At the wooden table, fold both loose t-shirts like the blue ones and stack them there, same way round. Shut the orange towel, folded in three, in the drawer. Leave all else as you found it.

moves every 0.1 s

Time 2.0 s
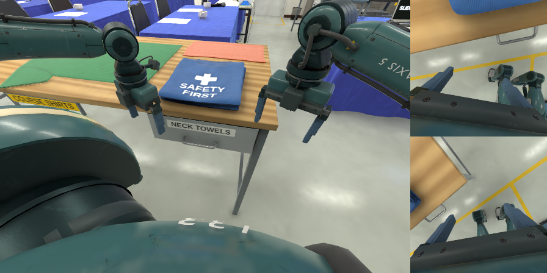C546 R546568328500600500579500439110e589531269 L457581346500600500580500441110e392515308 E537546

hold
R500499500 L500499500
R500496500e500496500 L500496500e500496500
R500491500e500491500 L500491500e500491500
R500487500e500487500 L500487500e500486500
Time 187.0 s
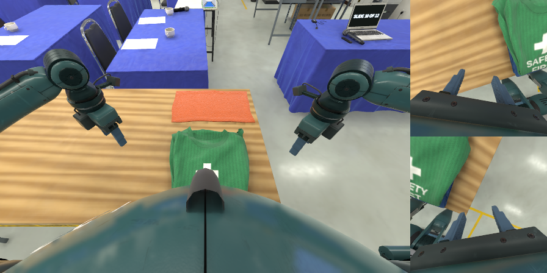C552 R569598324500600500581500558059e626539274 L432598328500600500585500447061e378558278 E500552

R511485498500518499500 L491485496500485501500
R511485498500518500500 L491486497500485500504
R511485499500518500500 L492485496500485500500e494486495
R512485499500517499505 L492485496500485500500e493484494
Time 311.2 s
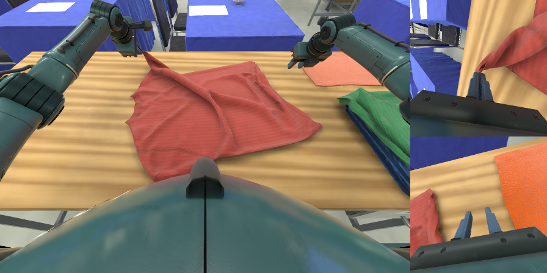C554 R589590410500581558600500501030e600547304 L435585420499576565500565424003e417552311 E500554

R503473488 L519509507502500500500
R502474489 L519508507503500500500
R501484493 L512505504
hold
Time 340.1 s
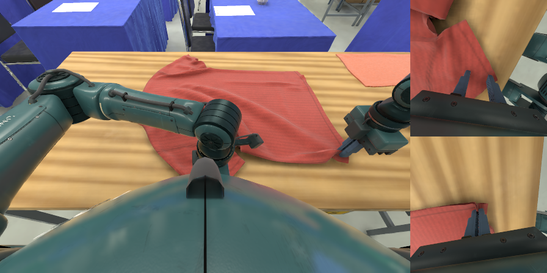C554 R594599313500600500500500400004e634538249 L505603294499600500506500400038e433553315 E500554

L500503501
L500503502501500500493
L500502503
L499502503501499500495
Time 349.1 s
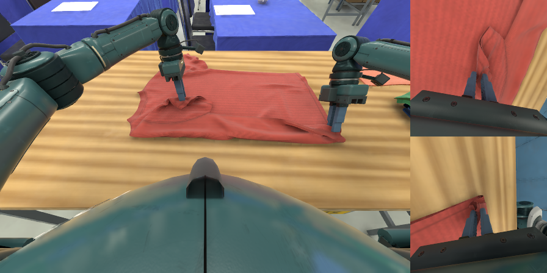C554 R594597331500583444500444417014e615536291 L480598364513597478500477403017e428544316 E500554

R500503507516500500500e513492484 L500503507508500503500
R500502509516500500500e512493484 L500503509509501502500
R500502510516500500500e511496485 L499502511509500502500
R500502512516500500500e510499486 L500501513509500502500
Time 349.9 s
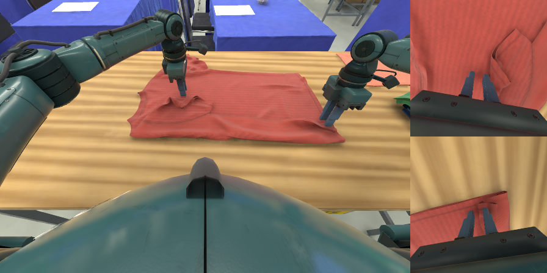C554 R594598343500599488500488401021e623533280 L480599376506600504500504400020e428543316 E500554

R500499519513500500500 L500497518510499502500
R500497511508498500500 L499495511507496502500
R500495504502496500500 L497494504504494501500
R501492500500496500500 L495491500502493500500
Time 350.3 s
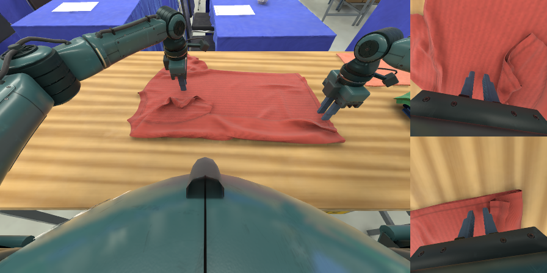C554 R594597348500600500503500400021e624533279 L479597381503599515505515401020e428542316 E500554

R501490500500496500500 L493489498501493499500
R502487500500495500500 L492487496502493500500
R502484500500495501500 L489486495502493500500
R502482499500496501500 L488483494501494500500
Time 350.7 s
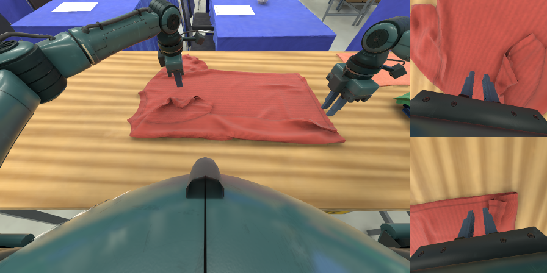C554 R595591348500600500510500400021e624532278 L476592380502598518515518403020e423540315 E500554

R503480499500496500500 L486481492501493500500e482488495
R503478500500495500500 L485479489501493500500
R502478500499495500500e499492501 L485479488501494500500
R501486500e499493501 L490487492501496500500
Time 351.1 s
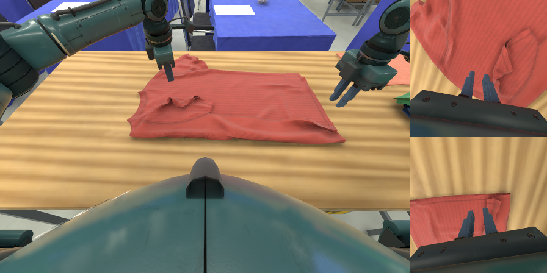C554 R596582348500600500517500401021e625529278 L469583376500598520525520405020e415535313 E500554

Re499496501
hold
R500500500
hold
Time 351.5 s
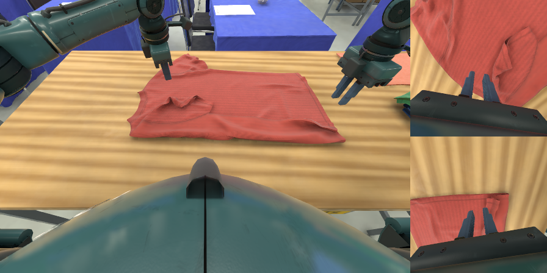C554 R596580348500600499517499401021e624528278 L468582375500598521526520406020e414534312 E500554

hold
R490501490503501500497 L505501485501503501497
R481502480506502500493 L509502471502506501500
R479503477508502500500 L509503467503507502497
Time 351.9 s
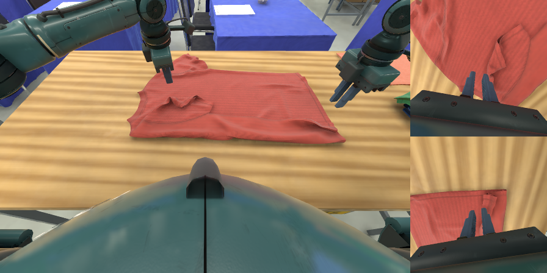C554 R592581343500600504516504401014e626529274 L471582369500597522522522405017e411535311 E500554

R480505480507502500497 L509505470502506502494
R482507483506502501500 L508508474502506502500
R485507484506502501500 L507508477502506502500
R487509486507502501500 L506509481502506502500
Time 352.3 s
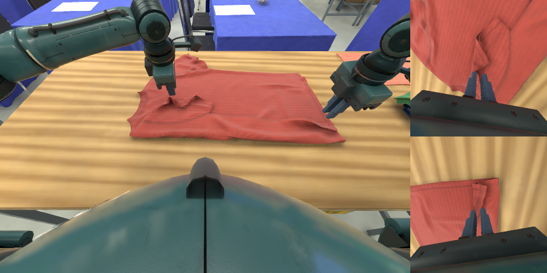C554 R584583335500599514513514402011e630531267 L474585357500596526512526404011e407536309 E500554

R490510489507502500497 L506511484502507501497
R493511493506502500500 L505512489502507501500
R495512495506502500500 L503512493503506502500
R498517497504502501500 L503516496502504501500
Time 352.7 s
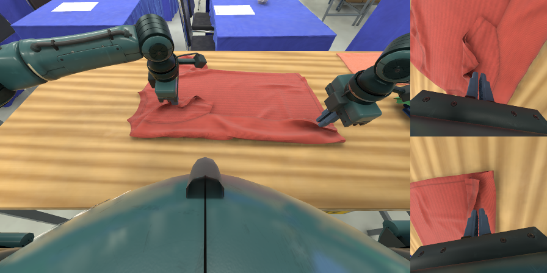C554 R581588332500597524510524403005e631533262 L477589352500595530502530405005e406539309 E500554

R500520499502501501500 L502522499e502508500
R501522501501500500500 L501524501500501500500e502508500
R502521501 L501523502e502509500
R504514503 L501514506
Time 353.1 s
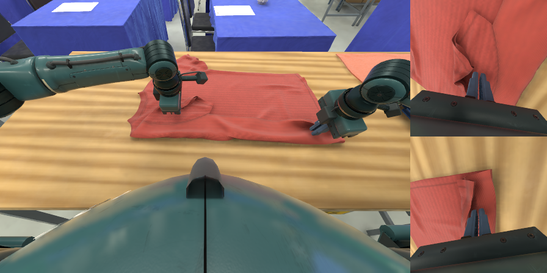C554 R581597332500597526509526404005e631535262 L477599352500595531500531405005e406543308 E500554

R508505505 L500505511
R512501509 L500501519
R515500513500500500497 L501500525
R516501515 L501500529500500500497
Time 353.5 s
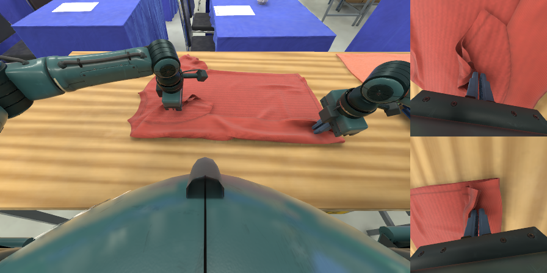C554 R586599336500597526509526404003e631535262 L477601359500595531500531405005e409544310 E500554

R516501516500500500505 L501499529
R515500518500500500507 L500499529
R515500521 L500499530500500499507
R515501522 L500500529
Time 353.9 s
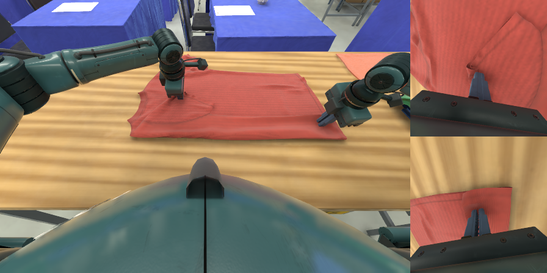C554 R593599344500597526509526404004e631535265 L477601373501595530500530405000e415544312 E500554

R513501522 L500500527
R510501517 L501500521
R506499511 L500498513
R501493504 L498492505
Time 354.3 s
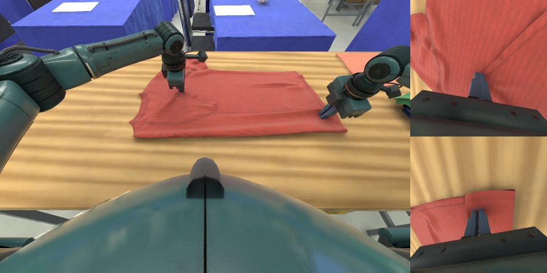C554 R597600351500597526508526404004e629535269 L477601382501595530500530405003e421544314 E500554

R496485500 L495485500e495489500
R492478495 L492478496
R490475493e501492496 L491474494
R493483495e501494497 L494482495
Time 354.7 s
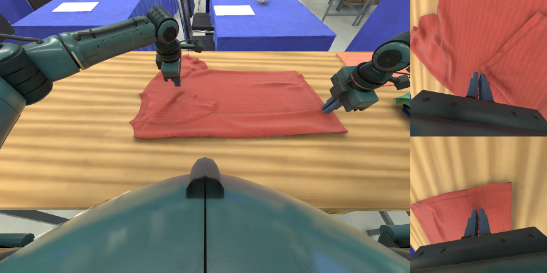C554 R594591349500596526509526404004e629533268 L474592380501595530500530405004e417539314 E500554

Re500496499
hold
hold
R500499500
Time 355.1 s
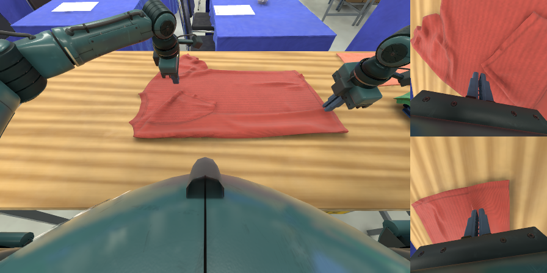C554 R594589349500596526509526404004e629532268 L474590380501595530500530405004e417538313 E500554

hold
R500500499 L499501497
R499500496497500500500 L496501481497500500500
R498500494495500500500 L492501465494500501500
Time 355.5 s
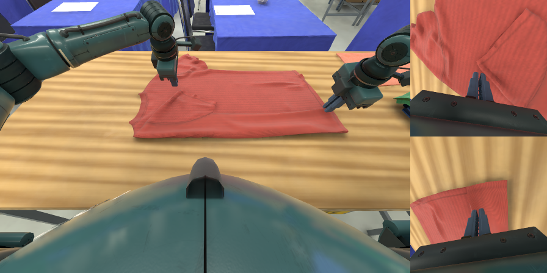C554 R593589348500597523509523403004e629532268 L473591375501596528500528404004e415538313 E500554

R497501493494500500500 L491501460493500501500
R498502493494500500500 L491502461493500500500
R498503493494500500500 L492502463493500500500e482500491
R498503493493500500500 L493502465492500500500e485499492
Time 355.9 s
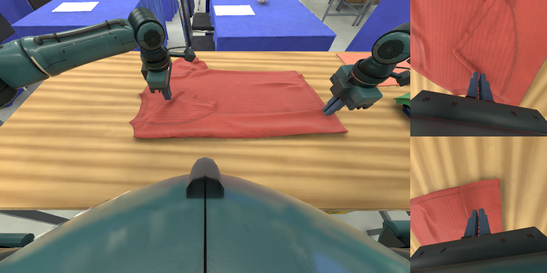C554 R592590345500599514509514401004e628532270 L469592358500598518500518402004e406539308 E500554

R498504494494500500500 L494503468492500500500e489499494
R498505495494500500500 L494504471492500500500
R498505495494500500500 L494504474492500500500
R498505496494500500500 L495505476493500501500
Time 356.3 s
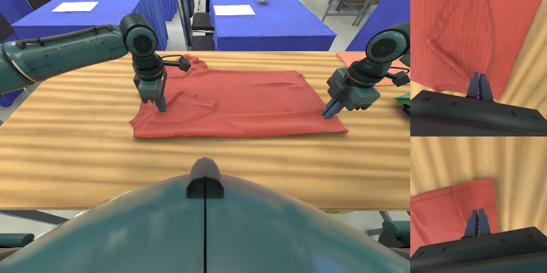C554 R592592342500600505509505401004e627531273 L466593346500600506500506400004e401539306 E500554

R498508496494500500500 L496507479494500501500
R499510496496500500500 L497510481495500500500
R499516496498500500500 L497519484496500500500
R498521497 L497525488
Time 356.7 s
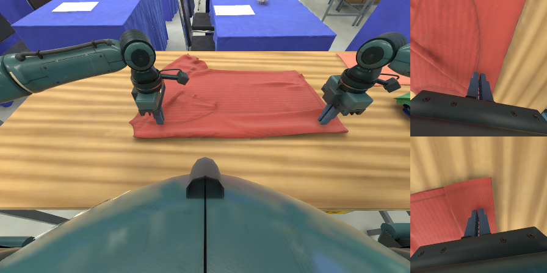C554 R591598341500600500509500400004e626533275 L465599338500600500500500400004e398542304 E500554

R499515499 L499518493
hold
hold
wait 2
L500501500
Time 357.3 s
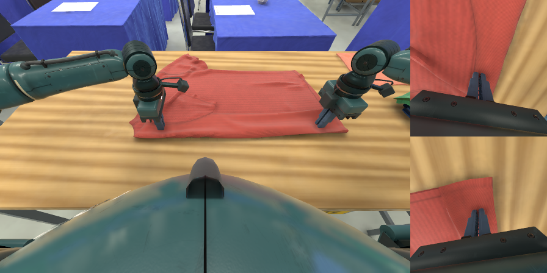C554 R591600341500600500509500400004e626534275 L465602337500600500500500400004e398544303 E500554

hold
L500502500
hold
L500502500
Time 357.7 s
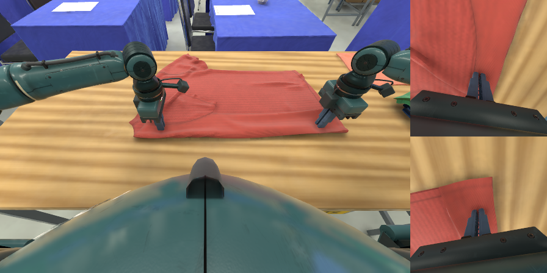C554 R591600341500600500509500400004e626534275 L465603337500600500500500400004e398544303 E500554

L500502500
L500502500
R500500500 L500500500
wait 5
R499501492 L500501493
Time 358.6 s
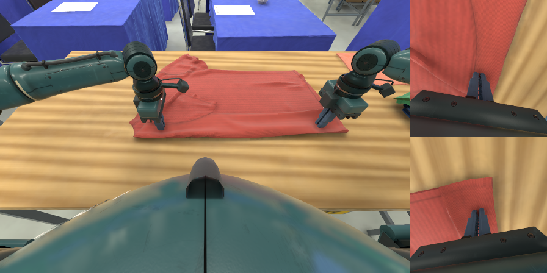C554 R591600340500600500509500400004e626534275 L465603336500600500500500400004e398544303 E500554

R499502484 L499502486
R499502481 L499502483
R498502481 L500502483
R498501480 L500502483
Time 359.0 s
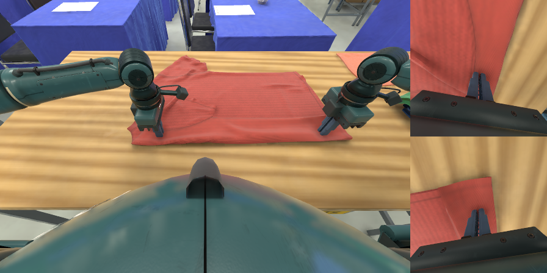C554 R590601332500600501509501400004e629534269 L465603329500600501500501400004e395545301 E500554

R498501479 L499502483
R498502479 L500502483
R498501480 L500502483
R498501480 L500502483
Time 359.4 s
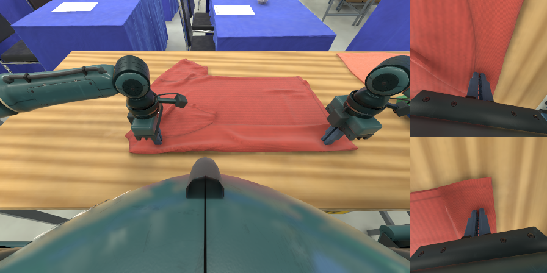C554 R589601324500600501509501400004e631535262 L465603322500600501500501400004e393545299 E500554

R498501480 L499502482
R498501480 L500502482
R498501480 L500503482
R498501481 L500503483
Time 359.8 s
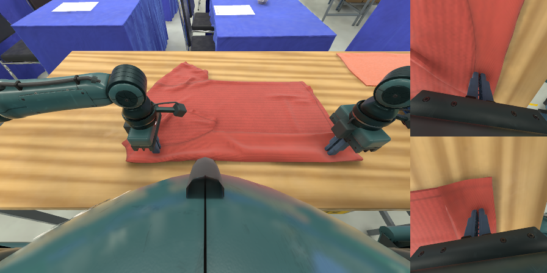C554 R588601316500600501509501400004e633535256 L465603316500600501500501400004e392546298 E500554

R498501481 L499502483
R498501480 L499503482
R498501480 L500503482500500501500
R498501480 L500503482
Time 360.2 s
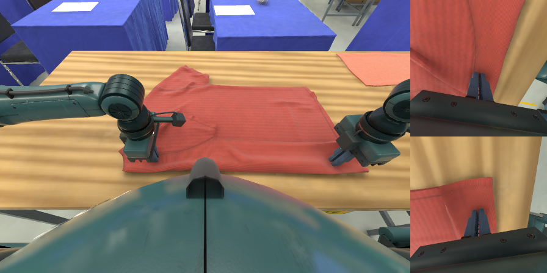C554 R587601308500600500509500400004e634536249 L465603309500600501500501400004e390547297 E500554

R499501482 L500503483
R499500489 L499503489499500500500
hold
R500501500
hold
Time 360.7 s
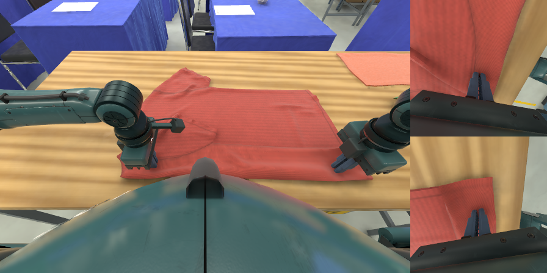C554 R587601303500600500509500400004e634536244 L465603305500600501500501400004e390547296 E500554

hold
R499485503500500500506 L500486503499499500506e499489502
R498471508500500500510 L500470507500498500510
R497473513 L499471516503493499500
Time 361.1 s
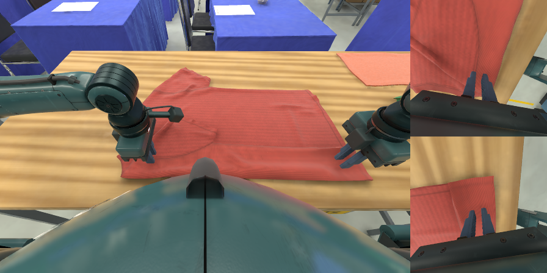C554 R586593305500600500509500400014e634535245 L465595307500600502503502400014e390543297 E500554

R496482518500500500503 L498481523504488499503
R495488525 L497486531505486499500
R495490530500500500503 L496488538506485498503
R494491533e492492532 L495489545506485498500
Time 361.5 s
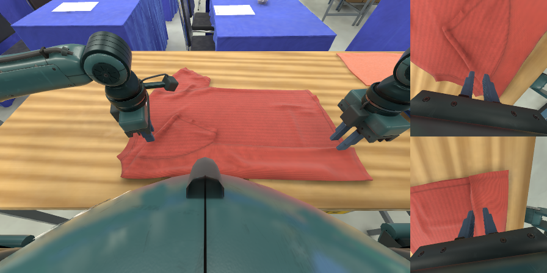C554 R584587316500600500509500400020e633534256 L463589322501600509525509404020e390540297 E500554

R493492536500500500504e491489533 L494491549506485498504
R493494539 L494493551506486498500
R492496539500500500503 L494494552506486498503
R492497538 L494495552506485498500
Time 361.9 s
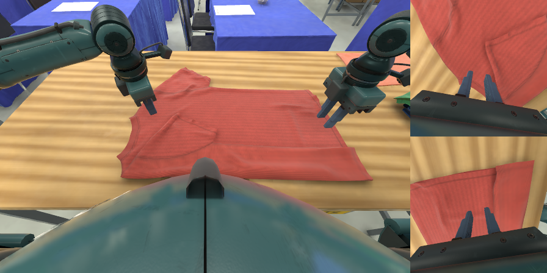C554 R581585333500600499509499400027e628530271 L460586344501598518546515412027e392539299 E500554

R493498538 L494497550506485498500e511497509
R494499536 L494499548506486496500e509499507
R494500534500501499504 L495500545505487493504e507502505
R494500533499502499500 L495501543504487491500
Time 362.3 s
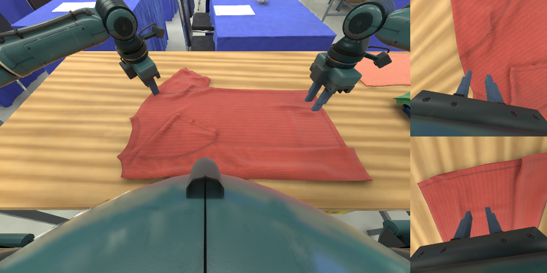C554 R578584348500600499508499400031e620529284 L457585365504597525564517425031e397539303 E500554

R495501532499503500500 L495500543504488490500
R495501532500503500500 L494501543504488490500
R495501533500502500503 L495502542504488490503
R495503533499502500500 L495503542504488490500
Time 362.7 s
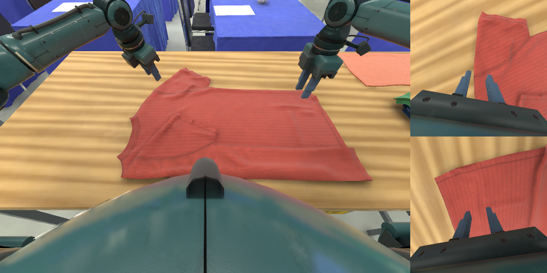C554 R575585363500600497504497400034e611529295 L455586383513594531579509439034e402541306 E500554

R495504532499502500500 L495504543504488489500
R495504532499503500500 L495505543504488489500
R495505530 L495505539504488490500
R497503519500501499500 L497503524503493494500
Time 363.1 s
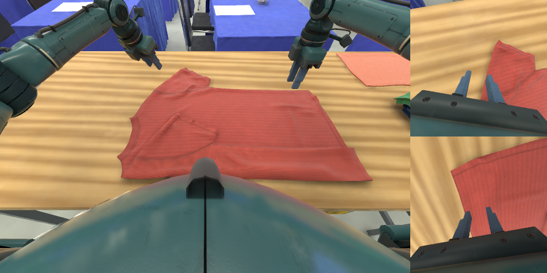C554 R573587375499600495500495400034e598531306 L452588400520590538589499454034e410544310 E500554

R500501507500500499503 L499502508502498498503
L501500501
hold
R500500500
hold
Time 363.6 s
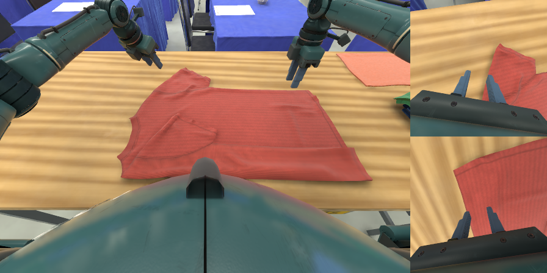C554 R573587376500600495500495400037e596531307 L452588401521589540589499455037e411545310 E500554

hold
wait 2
B501495500
B502487500
B502479500
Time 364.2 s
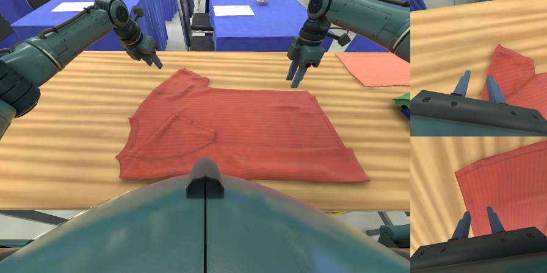C554 R573587376500600495500495400037e596531307 L452588401521589540589499455037e411545310 E500554

B503474500
B504472500
B504473500
B503477500
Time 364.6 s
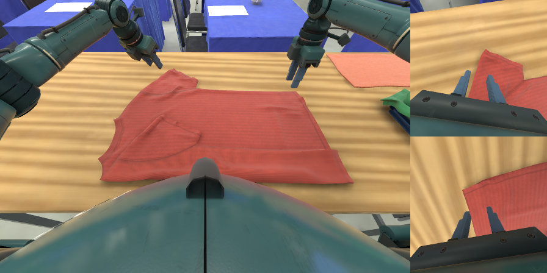C554 R573587376500600495500495400037e596531307 L452588401521589540589500455037e411545310 E500554

B502484500
B501492500
hold
hold
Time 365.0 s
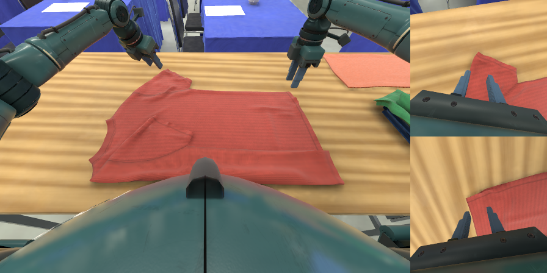C554 R573587376500600495500495400037e596531307 L452588401521589540589500455037e410545310 E500554

hold
hold
hold
R500506504 L501506506500503499500
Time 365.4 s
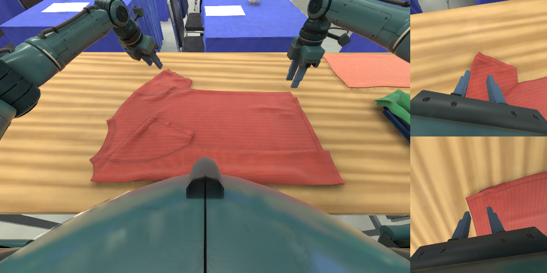C554 R573587377500600495500495400037e596531307 L452588401521589540589499454037e411545310 E500554

R500511508 L501511512500505498500
R500515509 L502514514499506498500
R500515507 L502514512499506498500
R500516505499501500500 L503515509500506498500
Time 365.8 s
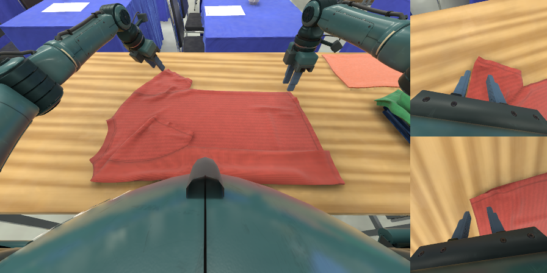C554 R573594380500600494500494400037e592534310 L453595407527589536584496446037e419546313 E500554

R500516504 L502516507500504499500
R500517503 L502517506500502500500
R500517502 L503516505
R500511501 L502510503
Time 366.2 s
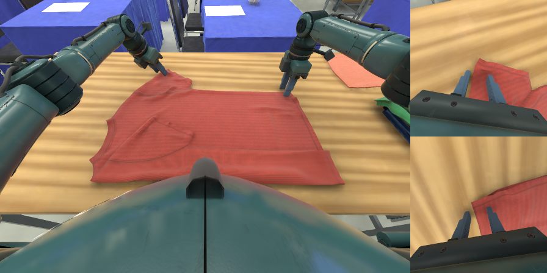C554 R573601381500600493499493400037e588538311 L454602409529589535582495444037e427548315 E500554

L500503501
hold
hold
hold
R501501498 L500501500
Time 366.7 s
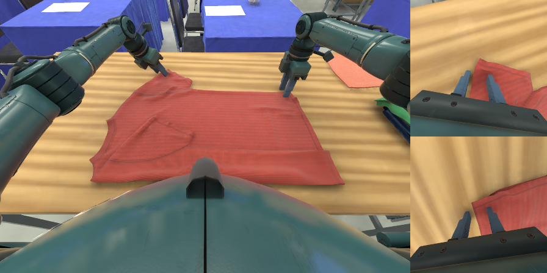C554 R573601381500600494499494400037e588539311 L454602409529589535582496444037e428548315 E500554

R501501497 L500503500500500499500
R501501497 L501503499
R500501497500499500500 L501503499
hold
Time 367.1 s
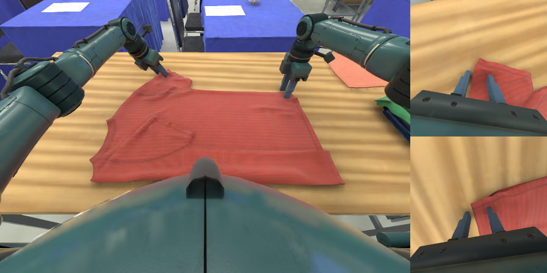C554 R573601380500600494500494400037e590539310 L454603409529589535582495444037e427549315 E500554

hold
hold
hold
L501501501
L501502501
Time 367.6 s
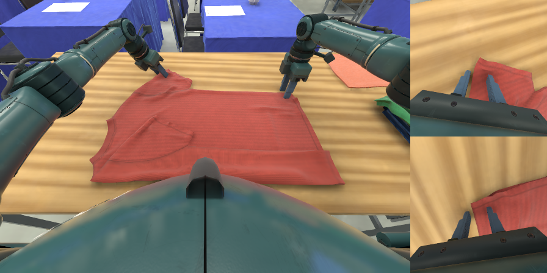C554 R573601380500600494500494400037e591539310 L454603409529589535582495444037e428549315 E500554

hold
hold
hold
L500502500500500500494
L501502500
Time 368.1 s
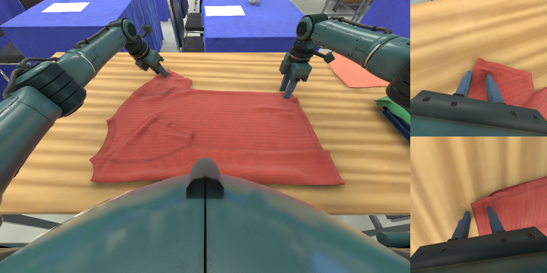C554 R573601380500600494500494400037e591539310 L454603409529589535582495444032e428549315 E500554

L502502499500500500494
L503502498
L502502499500500500495
L502503499
